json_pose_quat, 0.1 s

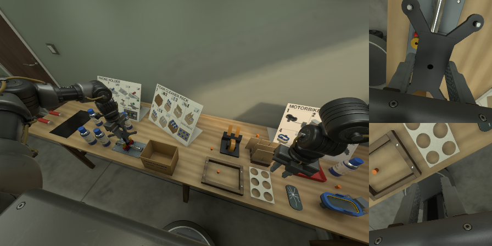R 419 -290 242, 0 0 -100, -34 -94 0, 31. L 501 499 149, -1 0 -100, 100 -7 -1, 44. Base. Camera 129 20 725, 68 17 -71, 24 -97 0
{"right": {"position": [0.419, -0.290, 0.242], "rotation": [0.002, 0.985, -0.172, 0.002], "gripper": 0.031}, "left": {"position": [0.501, 0.499, 0.149], "rotation": [0.002, -0.733, -0.680, 0.003], "gripper": 0.044}, "base": [0.000, 0.000, 0.000]}

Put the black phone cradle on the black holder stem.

{"left": {"position": [0.501, 0.499, 0.145], "gripper": 0.034}, "base": [0.000, 0.000, 0.001]}
